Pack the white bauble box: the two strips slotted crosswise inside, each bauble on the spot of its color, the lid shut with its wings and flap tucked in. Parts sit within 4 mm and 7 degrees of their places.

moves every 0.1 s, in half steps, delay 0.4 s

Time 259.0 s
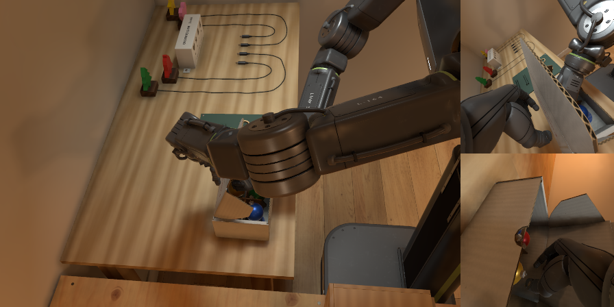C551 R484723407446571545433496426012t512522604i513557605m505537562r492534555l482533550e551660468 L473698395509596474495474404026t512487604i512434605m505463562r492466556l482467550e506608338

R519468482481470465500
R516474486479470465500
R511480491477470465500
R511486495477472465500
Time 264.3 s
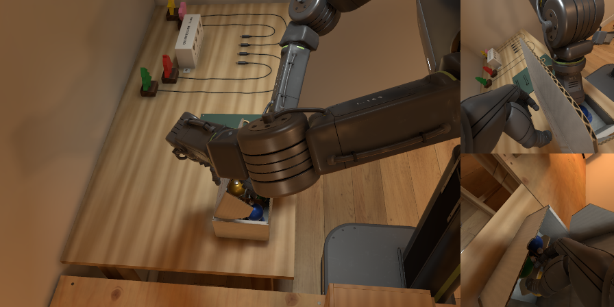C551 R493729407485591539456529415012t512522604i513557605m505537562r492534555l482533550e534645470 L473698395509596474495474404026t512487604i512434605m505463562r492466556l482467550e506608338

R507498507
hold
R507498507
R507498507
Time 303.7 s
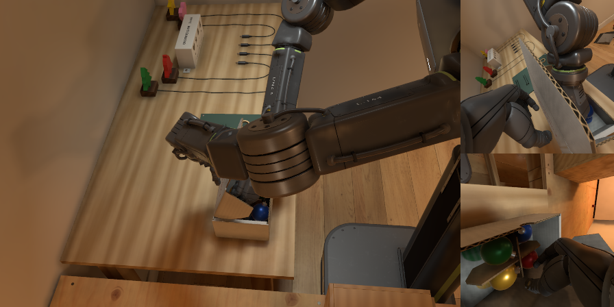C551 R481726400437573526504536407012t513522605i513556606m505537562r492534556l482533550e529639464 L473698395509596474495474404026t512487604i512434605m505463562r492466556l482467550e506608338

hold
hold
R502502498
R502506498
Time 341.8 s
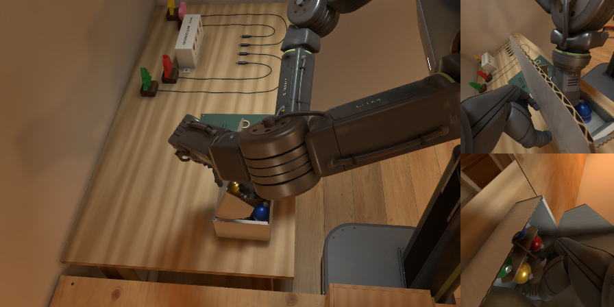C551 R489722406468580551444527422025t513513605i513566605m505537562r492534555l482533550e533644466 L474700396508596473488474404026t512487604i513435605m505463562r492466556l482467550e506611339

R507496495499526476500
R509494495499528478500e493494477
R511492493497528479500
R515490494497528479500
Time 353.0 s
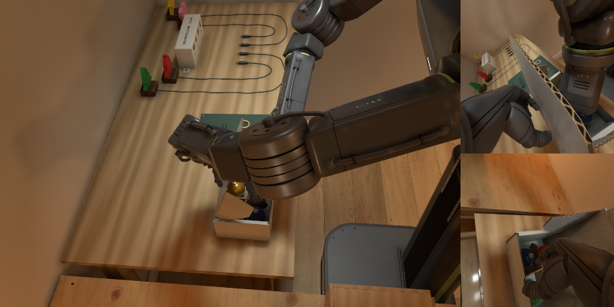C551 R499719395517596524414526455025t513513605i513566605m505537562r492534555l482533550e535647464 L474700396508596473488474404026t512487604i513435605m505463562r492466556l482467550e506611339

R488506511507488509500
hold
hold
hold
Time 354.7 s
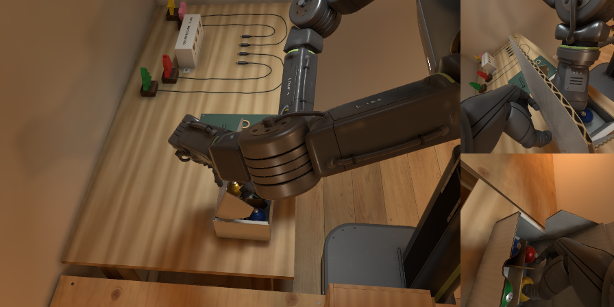C551 R490722401471590533432505427025t513513605i513566605m505537562r492534555l482533550e535646468 L474700396508596473488474404026t512487604i513435605m505463562r492466556l482467550e506611339

R475520505500490512500
R479518505501490510500
R485512504
hold
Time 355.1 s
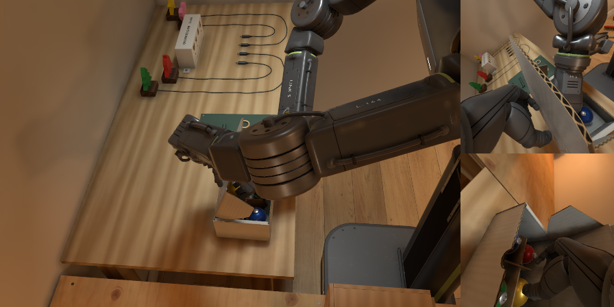C551 R484726402460586531439500421025t513513605i513566605m505537562r492534555l482533550e536647467 L474700396508596473488474404026t512487604i513435605m505463562r492466556l482467550e506611339

hold
hold
hold
R502500500500500502500
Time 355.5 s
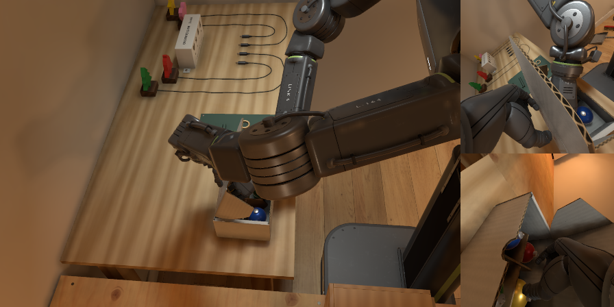C551 R481728402455584529442498418025t513513605i513566605m505537562r492534555l482533550e537648466 L474700396508596473488474404026t512487604i513435605m505463562r492466556l482467550e506611339

R502504500
R502504498e497500492
R502504498
R503502496
R503500496
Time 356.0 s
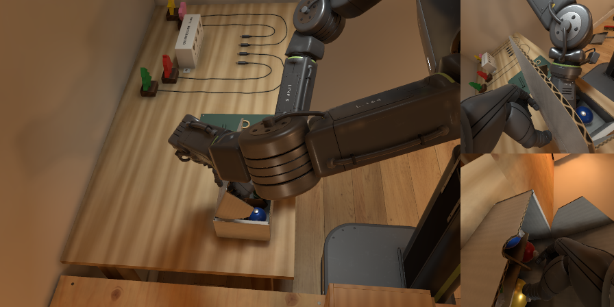C551 R481729402454584529443497418025t513513605i513566605m505537562r492534555l482533550e537648466 L474700396508596473488474404026t512487604i513435605m505463562r492466556l482467550e506611339

R503498496502500502500
R504498497
R503498494502498502500
R503498494
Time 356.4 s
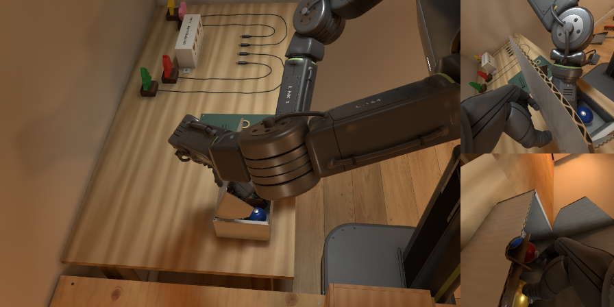C551 R481729401454584529443497418025t513513605i513566605m505537562r492534555l482533550e536648465 L474700396508596473488474404026t512487604i513435605m505463562r492466556l482467550e506611339

R503498494
R503498494500498502500
hold
R503496494502500502500
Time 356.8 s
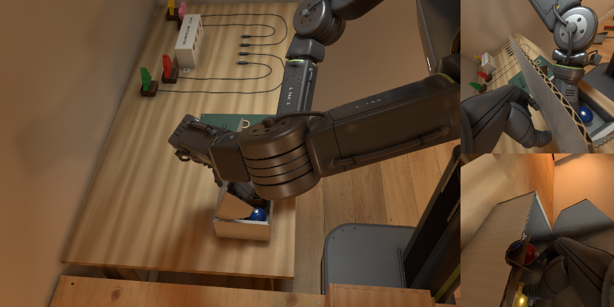C551 R481729401453583530443497418025t513513605i513566605m505537562r492534555l482533550e536649464 L474700396508596473488474404026t512487604i513435605m505463562r492466556l482467550e506611339

R503496494502500502500
hold
hold
hold
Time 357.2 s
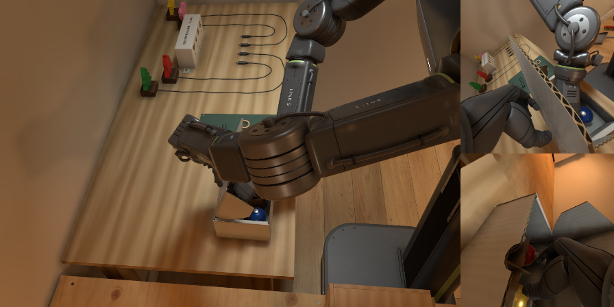C551 R481729400452583529444497417025t513513605i513566605m505537562r492534555l482533550e537649464 L474700396508596473488474404026t512487604i513435605m505463562r492466556l482467550e506611339

R504498501
hold
hold
hold
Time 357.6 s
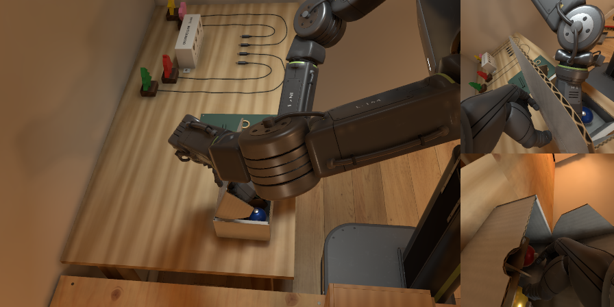C551 R481729399452582530444497417025t513513605i513566605m505537562r492534555l482533550e537649463 L474700396508596473488474404026t512487604i513435605m505463562r492466556l482467550e506611339

R502500498
hold
R501500496500498500500
R501498496
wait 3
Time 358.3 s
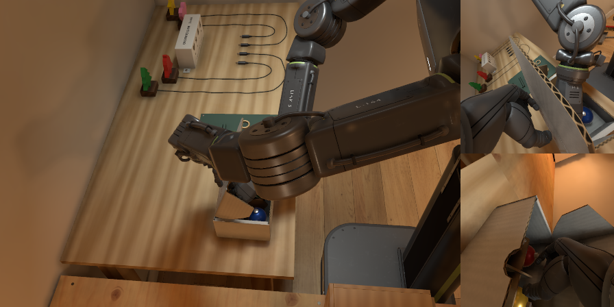C551 R481729399452582530444497417025t513513605i513566605m505537562r492534555l482533550e537649463 L474700396508596473488474404026t512487604i513435605m505463562r492466556l482467550e506611339

R504494503
R507490505
R513480506500498498500
R518472504499494494500
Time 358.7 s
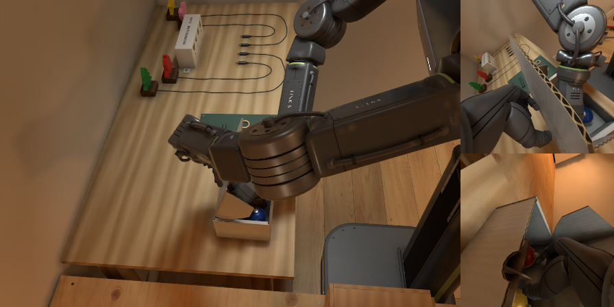C551 R481729398452582530444497417025t513513605i513566605m505537562r492534555l482533550e537649462 L474700396508596473488474404026t512487604i513435605m505463562r492466556l482467550e506611339

R524464501497492490500
R526460500498488486500
R531458496498488484500e474460529
R531458496498486484500
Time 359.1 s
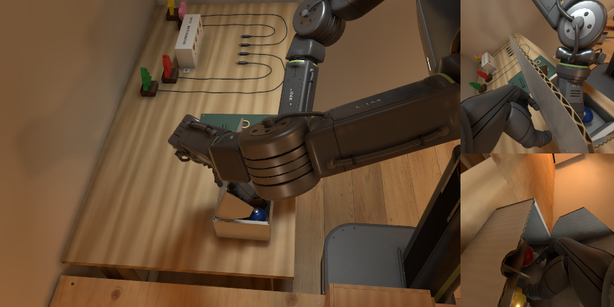C551 R483726399452583529446498416025t513513605i513566605m505537562r492534555l482533550e536648465 L474700396508596473488474404026t512487604i513435605m505463562r492466556l482467550e506611339

R529460496498488484500
R525464497498488486500
R518474498
R512486500499496494500
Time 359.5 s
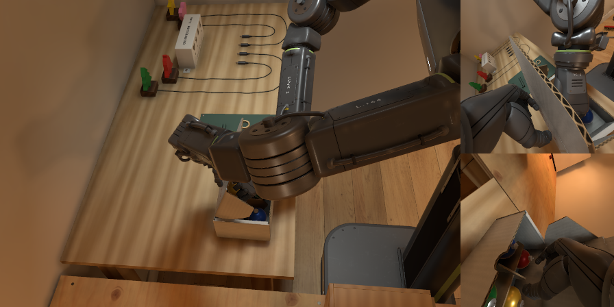C551 R487720398457587525451501413025t513513605i513566605m505537562r492534555l482533550e532642470 L474700396508596473488474404026t512487604i513435605m505463562r492466556l482467550e506611339

R506494501
hold
hold
hold
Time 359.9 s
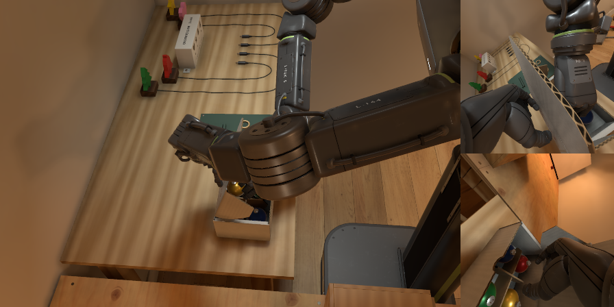C551 R490716397462590522455503411025t513513605i513566605m505537562r492534555l482533550e530638473 L474700396508596473488474404026t512487604i513435605m505463562r492466556l482467550e506611339

R500500502506496503500t500506500i500495500
R497502504513494506500
R495504505523488509500t500506500i500495500
R493504505529486512500t500505500i500495500
R493506505532484514500t500503499i500497499
R491506507534482517500t501509498i501491498m500500499r500500499l500500499
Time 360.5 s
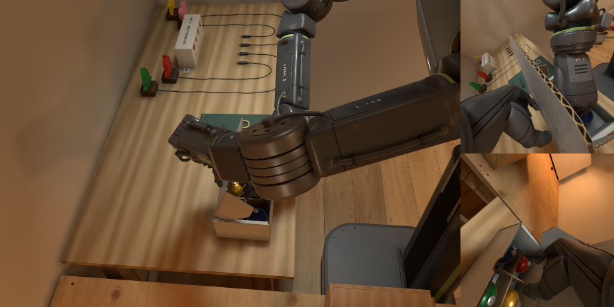C551 R490716398461589523456504410022t513516605i513564605m505537562r492534555l482533550e530638472 L474700396508596473488474404026t512487604i513435605m505463562r492466556l482467550e506611339

R491506509536482517500t500502500i500498500m500500501r499500500l501500500e498504469
R491506509536484517500t500507499i500493499m500500499r500500499e505514475
R490508513532486514500t499497501i499502501m500500501r500500501l500500501e513522482
R490512515528488514500e510520483 L504498501
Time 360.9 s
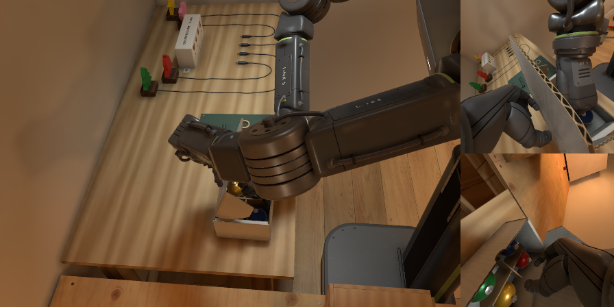C551 R488717399454582533462515409013t513522604i513558605m505537562r492534555l482533550e527636468 L474700396508596473488474404026t512487604i513435605m505463562r492466556l482467550e506611339

R487512518523492511500
R487514518517494508500
R487514520513496506500
R489514521511498506500
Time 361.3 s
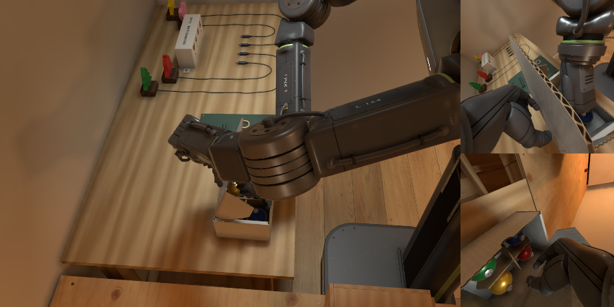C551 R486718401443569544469531410009t513524604i513555605m505537562r492534556l482533550e529638464 L474700396508596473488474404026t512487604i513435605m505463562r492466556l482467550e506611339

R489516523511498506500 Li500500501
R489516521511498506500e509512495
R487516520511498506500e512516498
R489514521511498506500e512518498
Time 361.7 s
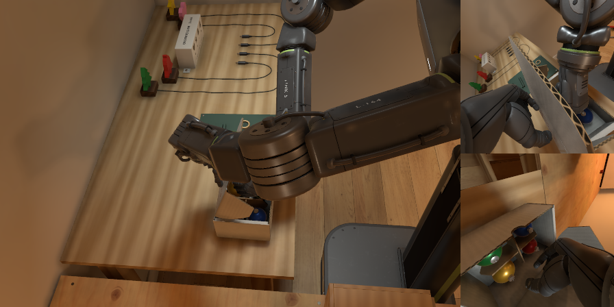C551 R484720404439564547470537412011t512523605i512557605m505537562r492534556l482533550e529639463 L474700396508596473488474404026t512487604i513435605m505463562r492466556l482467550e506611339

R489514523513498506500e511516495
R489514523513498506500
R489516521512498504500
R490514517510498503500 Li500500499
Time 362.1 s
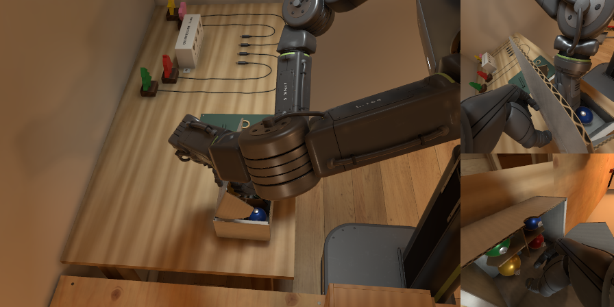C551 R481723407437559551470542414011t512523605i512557605m505537562r492534556l482533550e531641462 L474700396508596473488474404026t512487604i513434606m505463562r492466556l482467550e506611339

R494508513508498503500
R497504508
hold
hold
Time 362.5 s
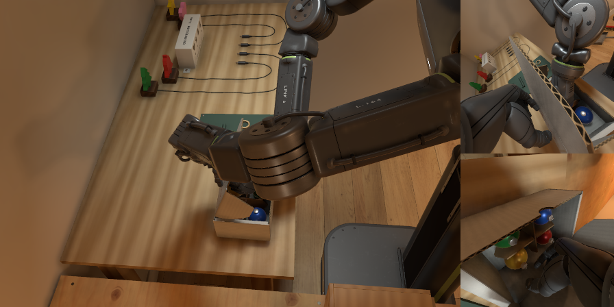C551 R479725411435553554470547417011t512523605i512557605m505537562r492534556l482533550e532643461 L474700396508596473488474404026t512487604i513435606m505463562r492466556l482467550e506611339

hold
R504500503
R501502504
R501504504
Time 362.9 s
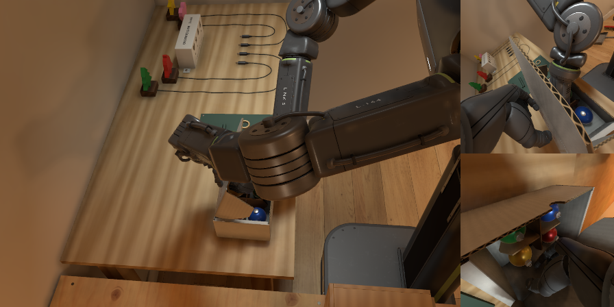C551 R478726412434551555470549418011t512523605i512557605m505537562r492534556l482533550e532643461 L474700396508596473488474404026t512487604i513435605m505463562r492466556l482467550e506611339

R501504506
R503504504
R503504506
R503502504
R505500505
hold
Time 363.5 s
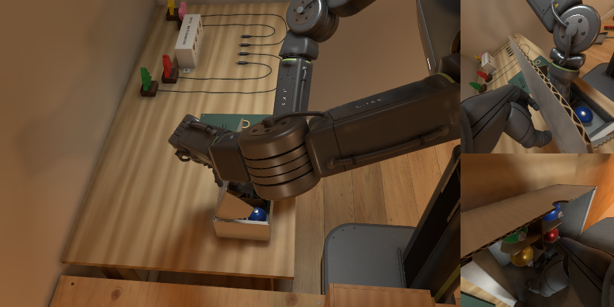C551 R478727413434551555470549418011t512523605i512557605m505537562r492534556l482533550e532644461 L474700396508596473488474404026t512487604i513435605m505463562r492466556l482467550e506611339

R508498503
hold
R508498503
hold
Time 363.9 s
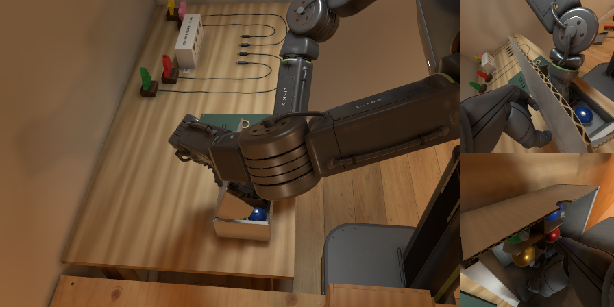C551 R478727413434551555470549418011t512523605i512557605m505537562r492534556l482533550e532644462 L474700396508596473488474404026t512487604i513435605m505463562r492466556l482467550e506611339

R506500503
hold
hold
hold
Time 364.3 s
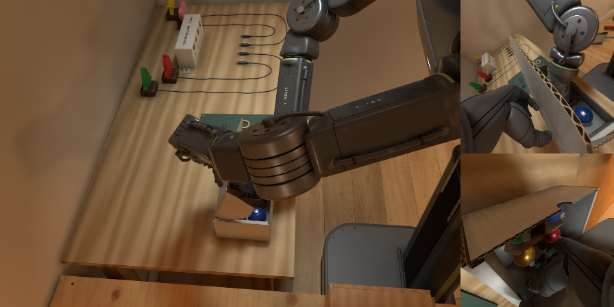C551 R479727413434551555470549418011t512523605i512557605m505537562r492534556l482533550e532644462 L474700396508596473488474404026t512487604i513435605m505463562r492466556l482467550e506611339

R500494498t500497500i500502500 L498496502t500497500i500502500
R501488494498500500500i500503500 L492492499t500495500i500505500
R504480486492500499500t500497500 L482492485506500501500
R511476479488502496500 L474490468514500502500t500496500
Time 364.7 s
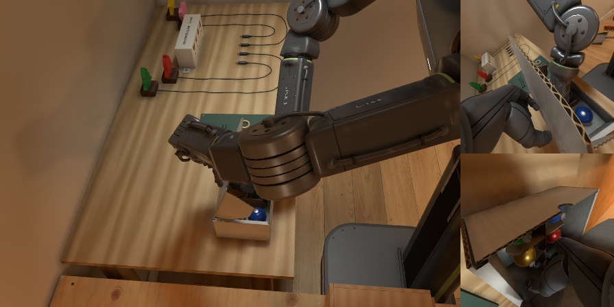C551 R480727414434551555470549418012t512522605i512557605m505537562r492534556l482533550e533644462 L474700396508596473488474404026t512487604i513435605m505463562r492466556l482467550e506611339

R516474474483504494500 L467492449522498503500i500502500r500500499
R520472470479506491500 L462492436528496504500t501492499i501508499m500500498r500500498l500500499
R527468467475506491500 L462494426530496504500t500501500i500500501m500501500r499500500l501500500e524528445
R532466470473504490500 L467494419529496508500t500494499i500506499m500500499r499500500
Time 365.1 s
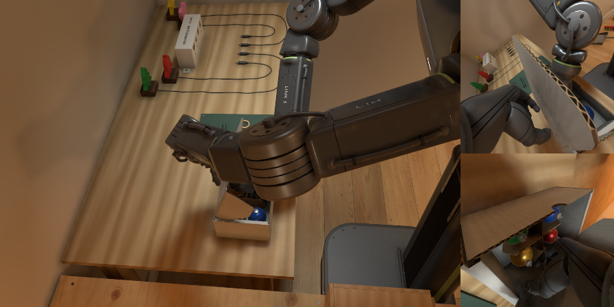C551 R480725412434553553470547417016t512520605i513559605m505537562r492534556l482533550e532643463 L472699394508597476488477403019t513482604i513439605m505463562r492466556l482467550e506612337

R545462480471502490500e499488540 L488498408526500514500t499503501i499497501m500500501r500500501l500500501
R556458491471500492500e503488555 L514502395519502521500
R568454503471498492500e509488568 L540506386513504526500
R575452512471494492500e516490579 L562508383508506529500i500499500
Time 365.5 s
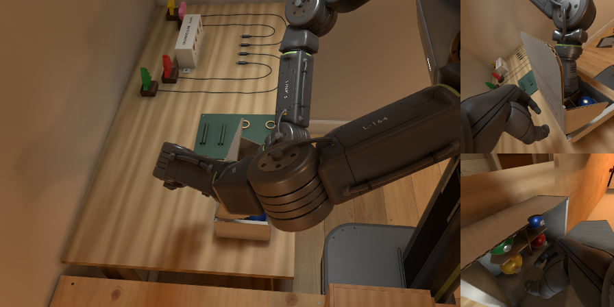C551 R484721406439563548470537412016t512519605i513559605m505537562r492534556l482533550e532642466 L465698384506599491490492401014t513479604i513442605m505464562r491466555l482467550e510616328

R579450525471490492500e522484592 L585508396506506533500
R580448537471484492500 L606508417503504537500
R578448551471480492500 L624504450503500537500
R571450558473478494500 L632502479503498535500
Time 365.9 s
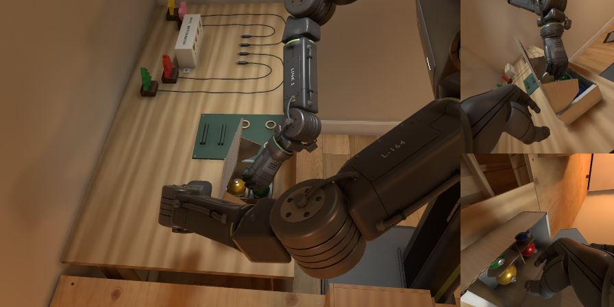C551 R493715405442573536472524407016t512519605i513559605m505537562r492534556l482533550e533640476 L468699367493600500489500401016t512481605i512440606m505464562r492466555l482467550e519616310

R557456556478480495500 L619498504504498531500e562470446
R542466548482482496500 L596496519504500527500e537474469
R529472540486486496500 L579496529505502523500e527492481
R517476537488488496500 L565496541505504523500e537522483
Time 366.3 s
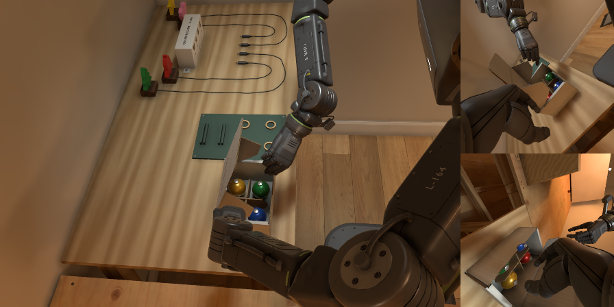C551 R505707411442579519482510402016t512519605i513559605m505537562r492534556l482533550e538637493 L485701355473596502488499401017t512481605i513440605m505463562r492466555l482467550e535612292

R502480533 L547494569506510529500e542560491
R486484530 L526492590506514533500e531582506
R470494524498498500500 L500496589506512531500
R457502518 L478502572505508525500
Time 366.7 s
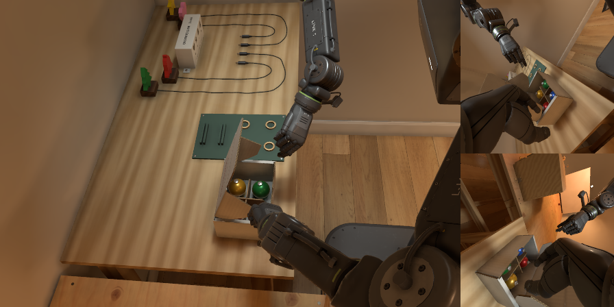C551 R511701417443582507491501400016t512519605i513559605m505537562r492534556l482533550e544632504 L499701359460591504488499401017t512481605i513440605m505463562r492466555l482467550e541610287

R454510510 L465510548
R459512505 L464512527
R474508500 L476510513
L489504505
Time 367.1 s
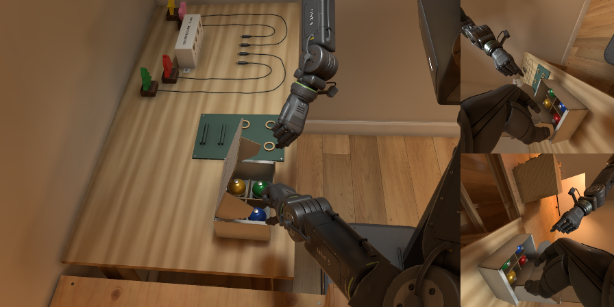C551 R507700421443582504493500400016t512519605i513559605m505537562r492534556l482533550e544628508 L500700372446584510482500402017t512481605i513440605m505463562r492466555l482467550e545622289

hold
hold
hold
hold
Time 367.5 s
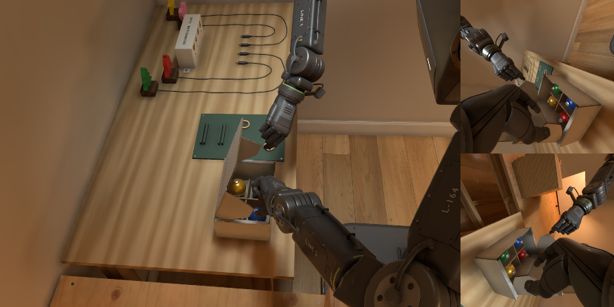C551 R501702422443582504493499400016t512519605i513559605m505537562r492534556l482533550e543628506 L495702375444582511481500402017t512481605i513440605m505463562r492466555l482467550e542625292

hold
hold
R502500500 L502500500
hold
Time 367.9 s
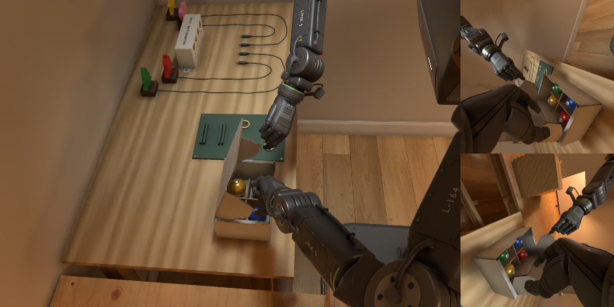C551 R502702422443582504493499400016t512519605i513559605m505537562r492534556l482533550e543628506 L495701375444582511481500402017t512481605i513440605m505463562r492466555l482467550e542625292

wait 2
R517498492t500502500i500499500
R527500479t501507499i501495499m500500499r500500499l501500499
R520510456503496504500t500503500i500498500m500499500l501500500
R498520439505494509500t500505499i500495499m500500499e469526443
R469532431509492511500t501510498i501490498m500500498r500500498l500500498e456526423 L502500500
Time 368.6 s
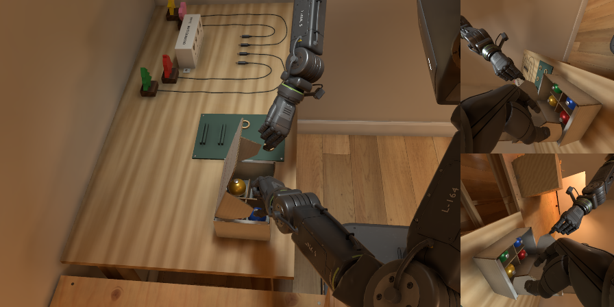C551 R502702422443582504493500400016t512519605i513559605m505537562r492534556l482533550e543628506 L495702375444582511481500402017t512481605i513440605m505463562r492466555l482467550e542625292

R447540430510492513500t500498500i500500501m500500501r500500501l500500501
R440542435510490513500t500496501m500500501r500500501l500500501
R439540441508490513500i499506501l500500501
R444538448508490513500
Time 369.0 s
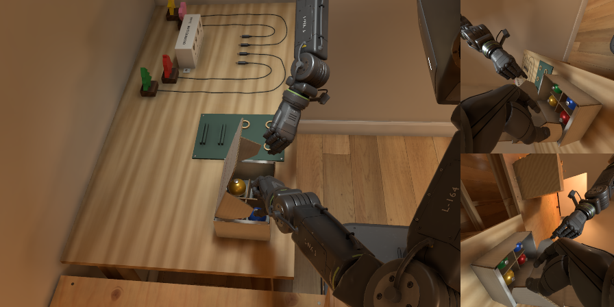C551 R503704415441581504495501400009t513524604i513555605m505536562r492534555l483533550e539632499 L495702375444582511481500402017t512481605i513440605m505463562r492466555l482467550e542625292

R450536453507492511500
R455536460507494511500
R460532466505494509500
R465530475503496506500
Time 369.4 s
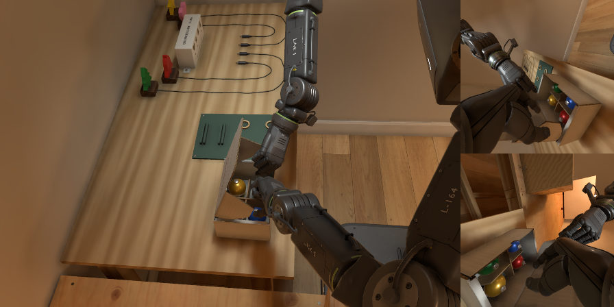C551 R493710405435576505499506400011t513523605i513556605m505536562r492534556l482533550e534636486 L495702375444582511481500402017t512481605i513440605m505463562r492466555l482467550e542625292

R470526482503496504500
R476524487503498504500
R479520489
R481518491501498504500
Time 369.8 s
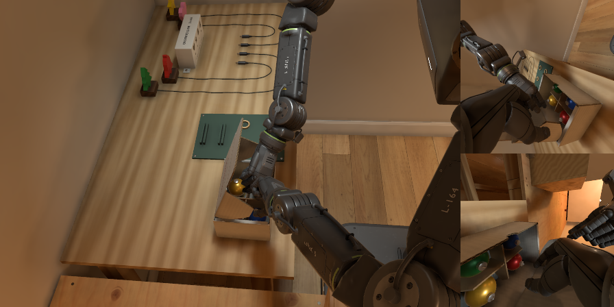C551 R485716398431572506503510401012t513522605i513557605m505536562r492534556l482533550e532639477 L495702375444582511481500402017t512481605i513440605m505463562r492466555l482467550e542625292

R481518493
R483518492502498502500
R483518494504500503500
R483518494
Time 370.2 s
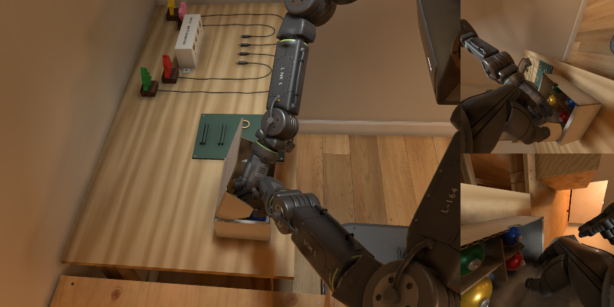C551 R481721395429571506504512401012t513522605i513557605m505536562r492534556l482533550e532641471 L495702375444582511481500402017t512481605i513440605m505463562r492466555l482467550e542625292

R483518494504500503500
R483518494
R485516494502498502500
R490512497
